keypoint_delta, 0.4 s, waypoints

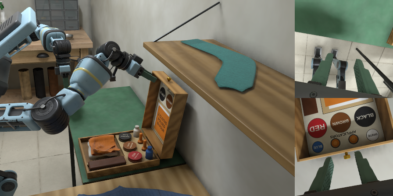R 41 439 1085, 79 54 29, -34 0 94, 40. L -369 624 1318, 10 97 -22, 34 -24 -91, 40. Base. Camera 799, 3 44 90, 100 -6 0

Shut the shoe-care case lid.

R536503515506491502506491502 L489490538495506512494499514 B500500500
